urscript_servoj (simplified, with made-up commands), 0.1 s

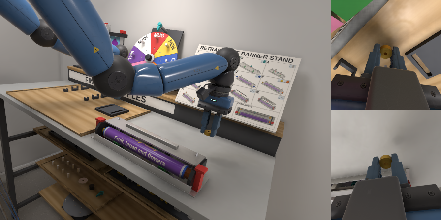R joints 33 30 79 0 -109 -32, 520 -502 1017, 0 0 -100, -2 -100 0, 23. L joints -17 44 46 0 -89 -35, 651 47 967, 0 0 -100, -78 -62 0, 23. Torso joints 805. Base. Camera -54 -661 1258, 82 47 -32, 54 -83 15
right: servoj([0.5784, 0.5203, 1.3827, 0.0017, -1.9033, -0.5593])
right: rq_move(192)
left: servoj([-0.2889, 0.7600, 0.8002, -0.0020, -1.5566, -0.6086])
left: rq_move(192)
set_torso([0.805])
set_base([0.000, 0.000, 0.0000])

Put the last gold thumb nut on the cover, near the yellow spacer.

right: rq_move(219)
left: servoj([-0.3078, 0.7421, 0.9485, -0.0025, -1.6865, -0.5551])
left: rq_move(221)
set_base([0.000, 0.000, 0.0002])
